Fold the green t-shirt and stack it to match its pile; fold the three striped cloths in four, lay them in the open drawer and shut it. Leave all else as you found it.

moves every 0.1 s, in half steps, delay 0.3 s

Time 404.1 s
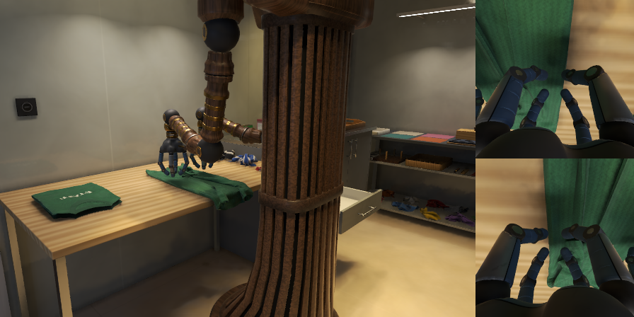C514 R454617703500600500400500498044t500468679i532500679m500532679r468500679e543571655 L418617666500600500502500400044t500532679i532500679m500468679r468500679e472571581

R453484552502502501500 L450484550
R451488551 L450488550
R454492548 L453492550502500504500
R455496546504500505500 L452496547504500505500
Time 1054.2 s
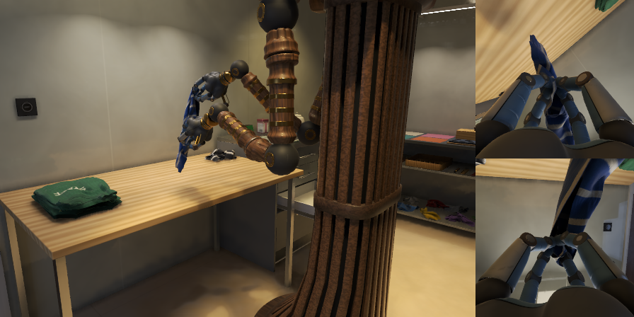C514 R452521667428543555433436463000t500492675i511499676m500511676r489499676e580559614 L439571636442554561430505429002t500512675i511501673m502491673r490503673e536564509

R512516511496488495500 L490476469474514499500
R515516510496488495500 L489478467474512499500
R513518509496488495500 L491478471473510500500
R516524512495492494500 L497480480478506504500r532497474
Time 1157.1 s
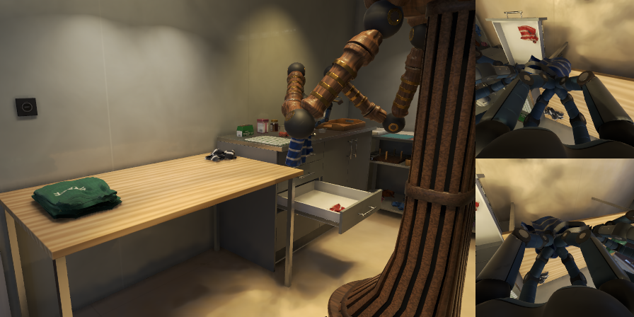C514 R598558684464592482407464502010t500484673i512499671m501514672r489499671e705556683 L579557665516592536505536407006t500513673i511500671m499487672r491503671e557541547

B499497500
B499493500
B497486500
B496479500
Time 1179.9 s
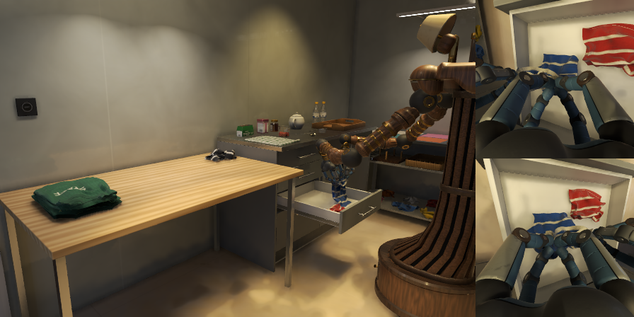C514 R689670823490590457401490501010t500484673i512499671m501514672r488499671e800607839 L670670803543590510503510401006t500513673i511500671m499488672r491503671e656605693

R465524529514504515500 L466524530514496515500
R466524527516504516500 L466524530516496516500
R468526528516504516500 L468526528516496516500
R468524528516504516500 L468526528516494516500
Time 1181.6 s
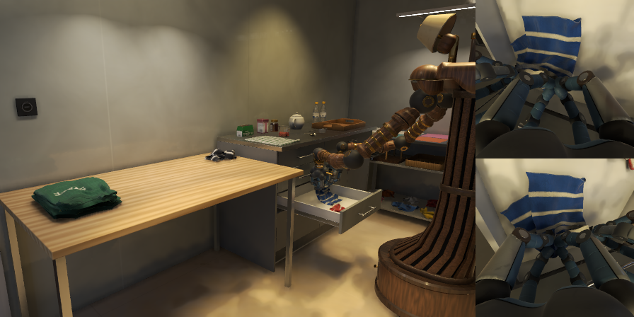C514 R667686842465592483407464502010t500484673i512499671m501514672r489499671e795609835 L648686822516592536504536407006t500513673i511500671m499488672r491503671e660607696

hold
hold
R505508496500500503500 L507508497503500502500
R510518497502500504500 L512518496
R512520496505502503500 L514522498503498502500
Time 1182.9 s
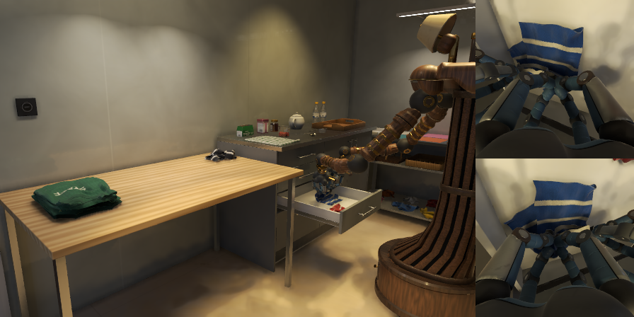C514 R672694841465593486407465501010t500484673i512499671m501514672r489499671e798614831 L652694821517590540505540408006t500513673i511500671m499488672r491503671e665613692

R516522484502498484500 L515522486502502484500
R515522486501498481500 L514524483501504481500
R515522489500500483500e465482507 L515522486500504483500
R509510491500500490500e475486507 L510512493500502490500
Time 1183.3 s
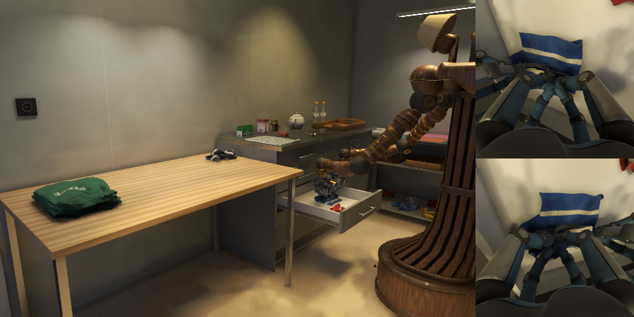C514 R675699838471595487404471501010t500484673i512499671m501514672r489499671e797614830 L656699819523588541506541409006t500513673i511500671m499488672r491503671e668615691

hold
hold
L501498498
hold
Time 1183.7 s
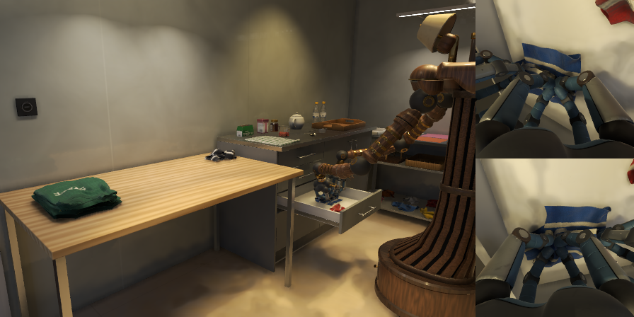C514 R678704836482598488402482500010t500484673i512499671m501514672r489499671e791612831 L659704816534585540509540409006t500513673i511500671m499488672r491503671e669616693

hold
R505504496502498494500 L505502496503500495500
R509508491505498489500 L507506493505502489500
R509508491506500487500 L509508491508502486500e502502504
R509506491509500487500 L509508491509500487500e503502502
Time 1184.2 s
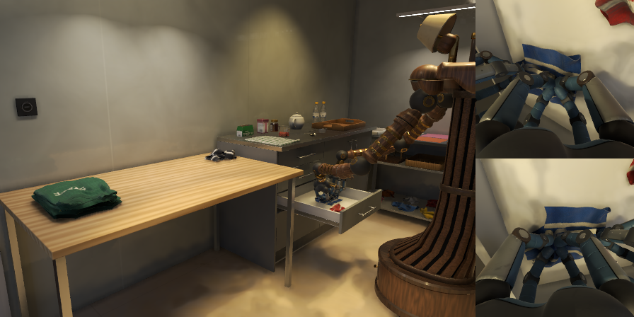C514 R678704836483598488402483500010t500484673i512499671m501514672r489499671e791612831 L659704816534585540509540409006t500513673i511500671m499488672r491503671e669616693

R510508490513500485500 L508512489512500486500e512508501
R511510491516500482500 L508512489516500484500
R508506496511500488500 L506506492511500488500
L502500497
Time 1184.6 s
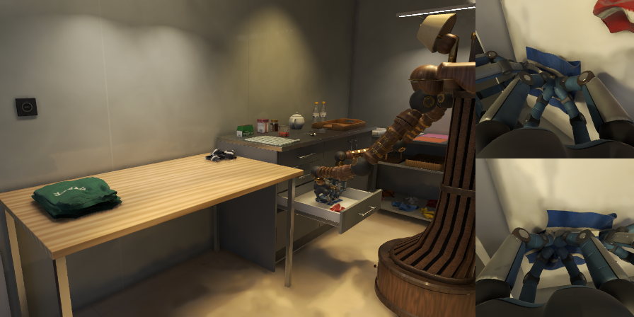C514 R680706834492599492400492499010t500484673i512499671m501514672r489499671e787610831 L661706815542579544512544411006t500513673i511501671m499488672r491503671e671617692

hold
R501498498
Rt500517489i476501483m499474481r526501481
R501502498t500512493i483501489m499480487r519501488
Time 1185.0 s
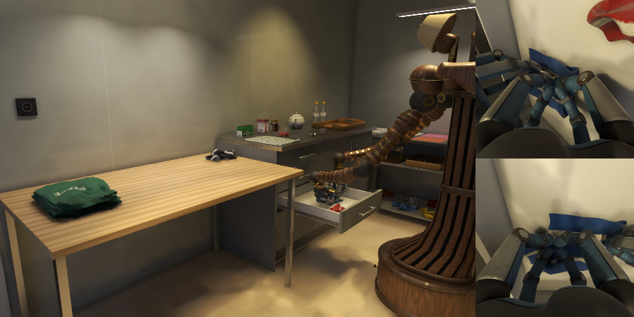C514 R681708834500600500400500499010t500484673i512499671m501514672r489499671e782609830 L662707813549572550516549414006t500513674i511501671m499488672r491503671e673619692

R504504498t500510494i485501491m499483489r516501490
R507502497t500505497i492501496m499490494r509501495
R508500499t500496502i506501503m499503501r495501502
R508498499t500487505i517501507m500515506r483501506
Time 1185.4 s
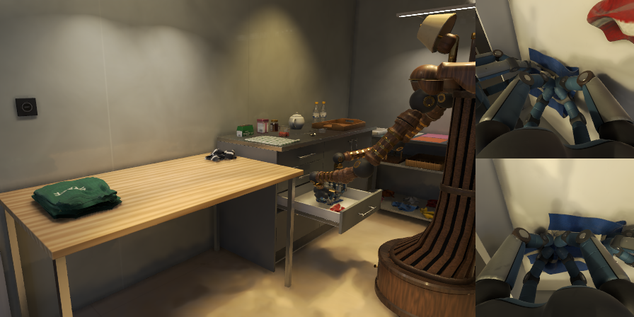C514 R681708833500600500400500498010t500484673i512499671m501514672r488499672e782609830 L662707813548572550515549414006t500513674i511501671m499488672r491503671e673619692

R509498501t500488505i517501508m500515506r483501507
R509498501t500486503i518500505m500518505r481501505
R510498500t500496501i507500502m500507502r493501502
R508498499t500493500i508500500m500507500r492500500
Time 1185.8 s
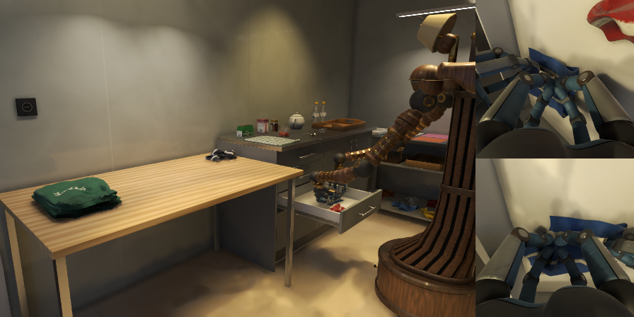C514 R683708833500600500400500498014t500482675i514499672m500516673r486499673e783609830 L662707813548572550515549414006t500513674i511501671m499488672r491503671e673619692

R508498499t500498500i503500500m500502500r498500500
R508498499t500493500i507500500m500506500r493500500
R508500499t500498500i502500500m500503500r497500500
R508500499t500494500i507500500m500507500r493500500
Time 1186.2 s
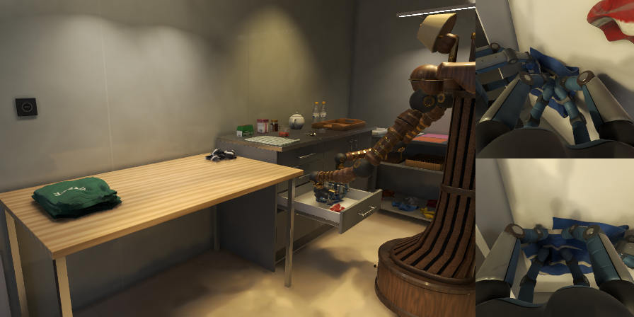C514 R684708833500600500400500498045t500468679i532500679m500533679r468500679e785610830 L662707813548572550515549414006t500513674i511501671m499488672r491503671e673619692

R508498499i505500500
R506498499t500496500
hold
hold
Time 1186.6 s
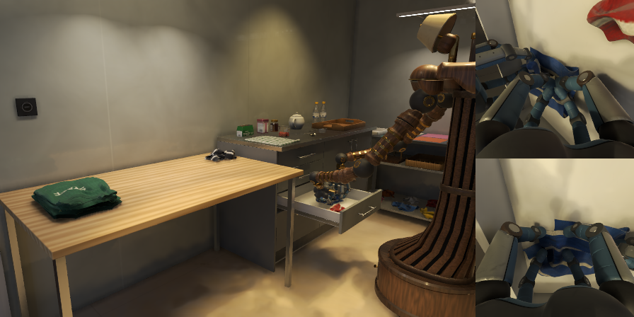C514 R686708833500600500400500498056t500462679i537500679m500537679r462500679e787611830 L662707813548572550515549414006t500513674i511501671m499488672r491503671e673619692

hold
R500480500 L503498500499500502500
R502462501
R503456500 L501498498499500502500
R501458498 L501498498498500503500
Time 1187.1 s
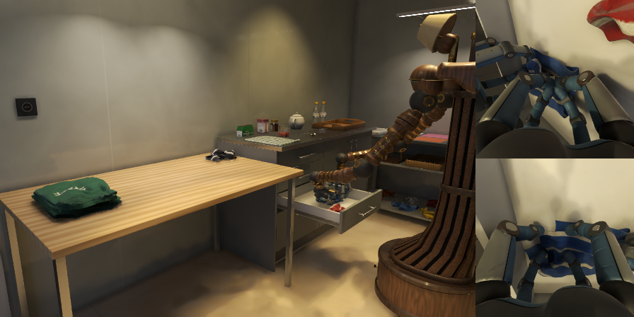C514 R686708833500600500400500498063t500458679i542500679m500541679r458500679e787611830 L662707813548572550515549414006t500513674i511501671m499488672r491503671e673619692

R501460498e500488514
R504460501499500502500i499500500e503488517 L503498500498500503500
R510456507493500507500 L503496500489500512500
R516454512485500514500m500499500r501500500 L504496501480500518500
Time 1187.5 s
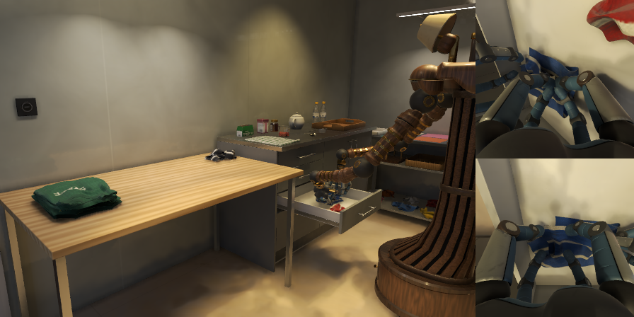C514 R686700833500600500400500498064t500458679i542500679m500542679r458500679e789610832 L662707813547573549515548414006t500513674i511501671m499488672r491503671e673619691

R522454513481500516500t500501500 L504496501478500521500
R522456513483500517500t500501500 L504496501477500523500
R521456512483500517500t500503499i495500499m500495499r505500499 L504496501477500523500
R521456512481500516500t500501500i499500500m500499500r501500500 L504498501477500523500m501528478e476476534
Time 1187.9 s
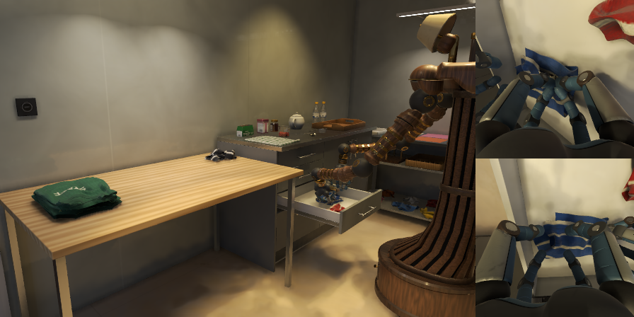C514 R688690834494600495400494499064t500458679i541500679m500542679r458500679e796610835 L662707813541581542511542410006t500513673i511501671m499488672r491503671e671618692

R521456512480500518500t500503499i496500499m500496499r504500499 L503498502477500523500
R519458511481500516500t500500501i501500500m500501500r499500500e541506497 L503498502478500521500
R517464510485500514500e530500499 L504498501479500522500
R515472506490500510500 L503498500478500524500
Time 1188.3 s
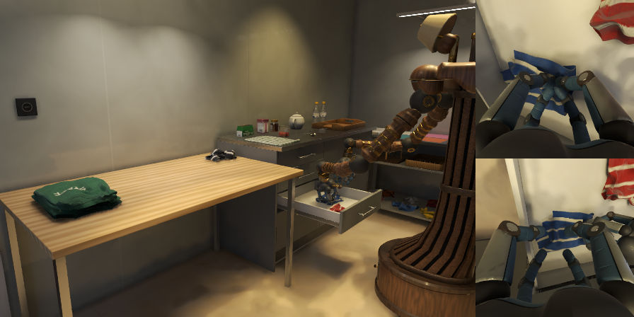C514 R692680837481596481402481500059t500460678i539500678m500539678r461500678e809613835 L662708813526593527505526404005t500513673i511500671m499488672r491503671e667614696

R515478503491500509500 L506500499477500523500
R513480502490500507500 L503500500478500521500t500480486i473500480m501528479
R507488500494500505500 L503500500486502512500t500486492i481500488m501520487r518497487
R503496500 Lt500499500i498500500m501504499r501497500
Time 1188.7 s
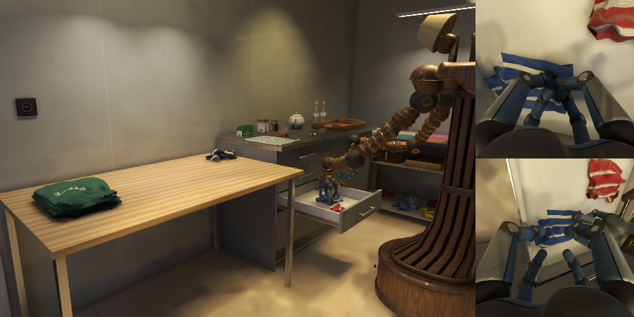C514 R696672839471591471405470503059t500460679i539500678m500539678r461500678e817614834 L662708813510599510502510401005t500513673i511500671m499488672r491503671e665609705

Lt500509505i511500507m501491506r488498507
Lt500511505i513500508m501489507r485497508
Lt500510504i514500507m501488506r485497507
Lt500504502i506500503m500494503r493499503
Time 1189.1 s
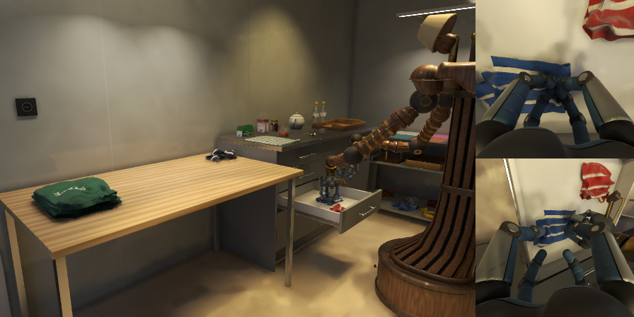C514 R697670839467588467406466505059t500460679i539500678m500539678r461500678e820615832 L662708813500600500501500400006t500513674i511500672m499487672r491502672e665606713

Lt500501500i501500500m500499500r499500500
Li500500499m500500499r500500499
L501498496t500502499i501500499m500498499r499500499
L502498494t500501500i501500500m500499500r499500500
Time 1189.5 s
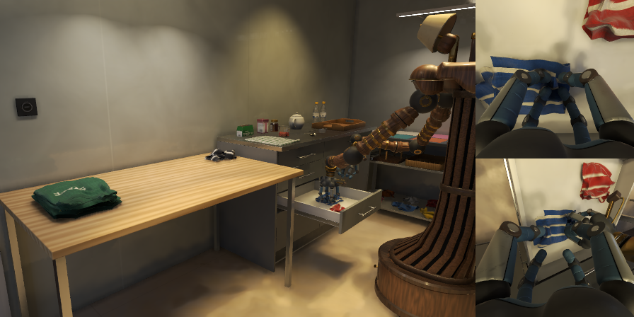C514 R697670839467588467406466505059t500460679i539500678m500539678r461500678e820615833 L662708813500600500501500400029t500524679i524500680m500476679r475500680e665606713

L500498493t500504500i504500500m500496500r496500500
L500498493t500502500i502500500m500498500r498500500
L501498491t500505500i506500500m500495500r495500500
L501500491t500501500i502500500m500498500r498500500
L500500493t500505500i506500500m500494500r494500500
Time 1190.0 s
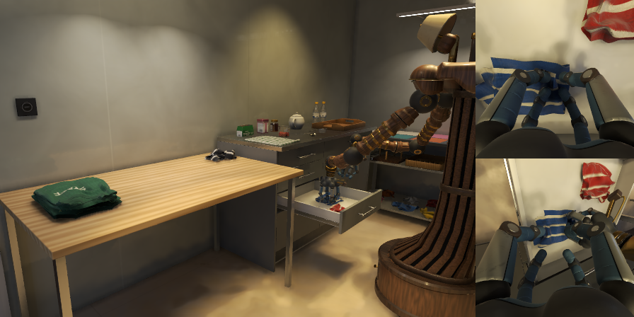C514 R697670839467588467406466505059t500460679i539500678m500539678r461500678e820615833 L662708812500600500501500400031t500526679i525500679m500475679r475500679e665606712

L500498493t500501500i502500500m500498500r498500500
L501496491t500506500i506500500m500493500r493500500
L501498491t500502500i502500500m500498500r498500500
L502498494t500507500i507500500m500493500r493500500
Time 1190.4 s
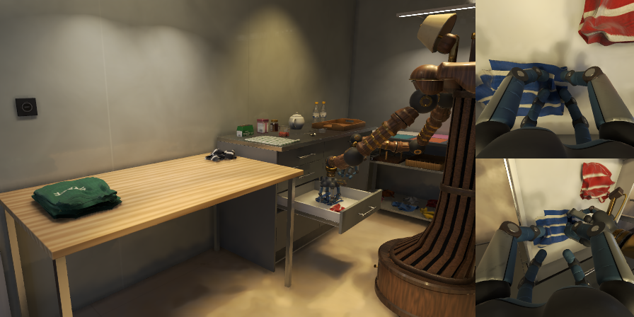C514 R697670839467588467406466505059t500460679i539500678m500539678r461500678e820615833 L662708810500600500501500400039t500530679i529500679m500471678r471500679e665607710

L502498494t500502500i502500500m500498500r498500500
L501498491t500506500i507500500m500493500r493500500
L501500491
hold
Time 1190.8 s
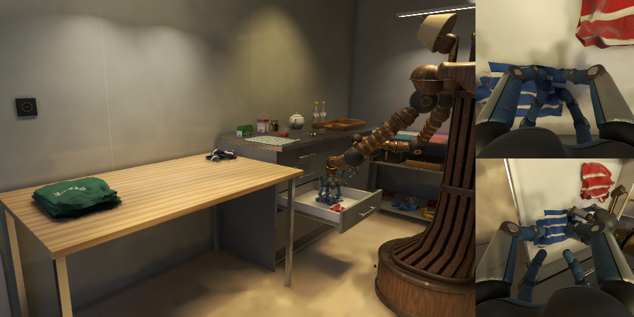C514 R697670839467588467406466505059t500460679i539500678m500539678r461500678e820615833 L663708809500600500501500400049t500534679i534500679m500466678r466500679e665607709

hold
L501498498
hold
hold
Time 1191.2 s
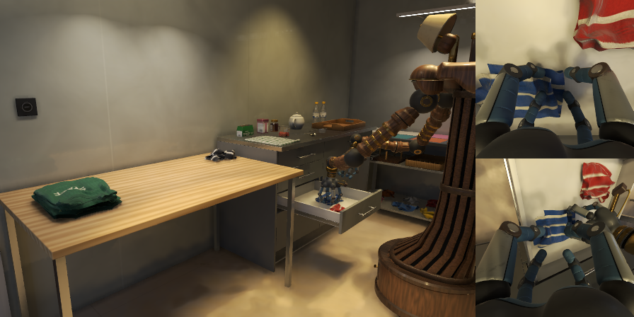C514 R697670839467588467406467505059t500460679i539500678m500539678r461500678e820615833 L663708808500600500501500400061t500540679i541500679m500459678r459500679e665608707

hold
hold
L500498497
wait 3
R502494497 L501484498
R504492498501500498500 L501468498e487490498
R504492498502500497500 L498464499e484488498
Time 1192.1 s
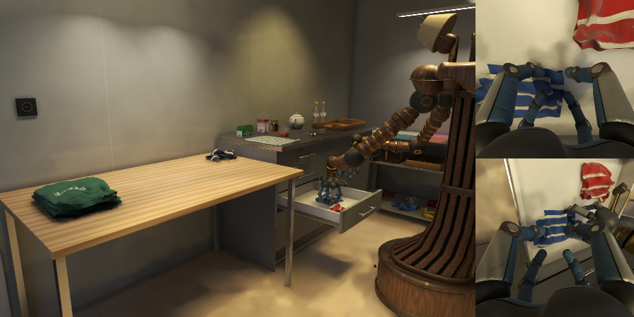C514 R697670839467588467406467505059t500460679i539500678m500539678r461500678e820615833 L663708807500600500501500400062t500540679i541500679m500459678r459500679e665608707

R503492495 L498464499e488490499
R503492495501500498500 L500464500e491490499
R505492496502500497500 L501462496e489490495
R507488493501498496500 L502446484505500493500e484494471
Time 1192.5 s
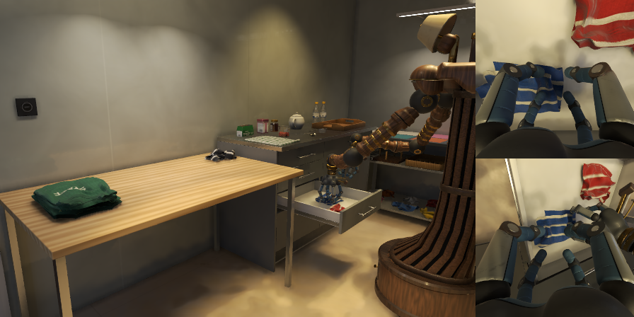C514 R698669839468589468405468504059t500460679i539500678m500539678r461500678e820615833 L663703807500600500501500400062t500540679i541500679m500459679r459500679e662607706

R511484488499498494500 L498430472509500484500e479498446
R512480486499498494500 L495422465511500481500e482498438
R514480488499498494500 L497420463509500480500e486498441
R514480490496500495500 L498422464509500480500e488498447
